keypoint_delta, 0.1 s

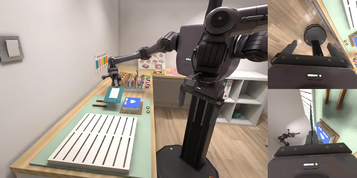R -114 338 909, 23 33 -91, 5 93 35, 2. L 226 244 422, 6 98 17, -61 -10 78, 110. Base. Camera 465, 1 36 93, 100 -3 0

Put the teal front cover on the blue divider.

R546499496500504502500496499 L501500500500500500500500500 B500500500
